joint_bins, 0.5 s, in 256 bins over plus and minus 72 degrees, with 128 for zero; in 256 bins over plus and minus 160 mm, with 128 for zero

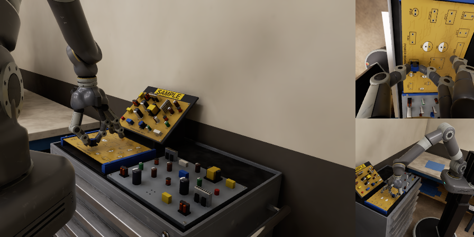R joints -27 37 -11 101 -6 46 31, 601 168 59, 6 -3 -100, 87 -48 6, 16, tips 0 -21 176, 30 95 176, 0 19 178, -30 95 177. Torso joints 899. Base. Camera -177 -329 378, 93 25 -26, 27 -96 5

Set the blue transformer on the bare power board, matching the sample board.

127 129 128 129 128 125 130 2 128 128 128 128 128 128 128 128 128 128 128 128 128 128 128 128
